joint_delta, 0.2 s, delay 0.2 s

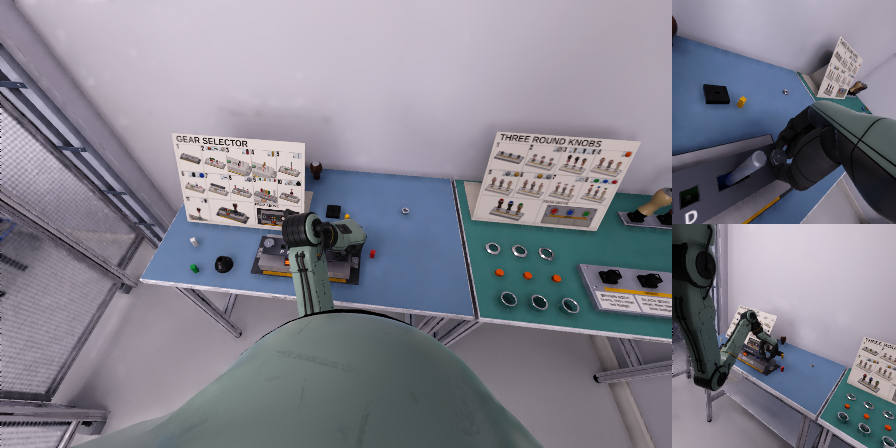R joints -19 4 124 -36 -108 50, 512 30 939, 0 0 -100, 65 -76 0, 18, tips 14 36 148, 31 74 150, 7 71 148, -14 51 67. Torso joints 677. Base. Camera 101 7 1647, 58 6 -81, 11 -99 0

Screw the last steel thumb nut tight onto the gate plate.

R501500500500502499484t519528490i497482493m500491496r500500500 B500500500
